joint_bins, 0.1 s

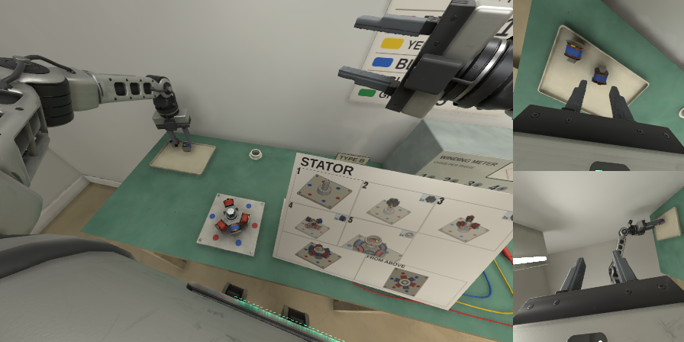R joints 108 59 -104 123 34 8 -25, 437 -24 1218, 34 94 0, 0 0 -100, 50. L joints 87 50 -117 52 -72 66 23, 519 466 850, 0 -1 -100, 41 -91 1, 42. Torso joints 434. Base. Head 18 51. Camera 112 23 1302, 60 19 -78, 31 -95 0

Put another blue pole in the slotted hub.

128 128 128 128 128 128 128 116 128 128 128 128 128 128 128 98 128 128 128 128 128 128
